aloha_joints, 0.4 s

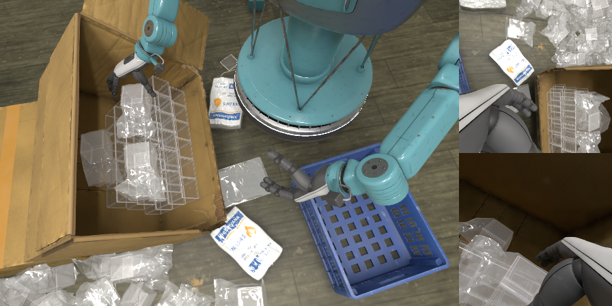R joints 0 27 -17 89 137 41 -61, 418 -375 307, 29 8 -95, 59 -80 12, 96, tips 15 -12 123, 21 106 124, 4 106 125. L joints 8 15 -4 104 59 -68 77, 438 116 442, 3 -99 -16, -31 -16 94, 89, tips 15 5 124, 21 -99 126, 4 -99 125. Torso joints 19. Camera 626 168 1030, -27 -24 -93, -57 82 -4
[0.137, 0.270, -0.064, 1.811, 1.027, -1.185, 1.338, 0.93, 0.015, 0.005, 0.124, 0.021, -0.099, 0.126, 0.004, -0.099, 0.125, -0.006, 0.477, -0.291, 1.555, 2.395, 0.716, -1.066, 1.00, 0.015, -0.012, 0.123, 0.021, 0.106, 0.124, 0.004, 0.106, 0.125, 0.019]

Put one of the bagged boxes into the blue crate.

[0.137, 0.270, -0.064, 1.810, 1.028, -1.185, 1.337, 0.93, 0.015, 0.006, 0.125, 0.021, -0.099, 0.125, 0.004, -0.098, 0.125, 0.060, 0.442, -0.302, 1.432, 2.345, 0.665, -1.026, 1.00, 0.015, -0.012, 0.123, 0.021, 0.106, 0.124, 0.004, 0.106, 0.125, 0.019]
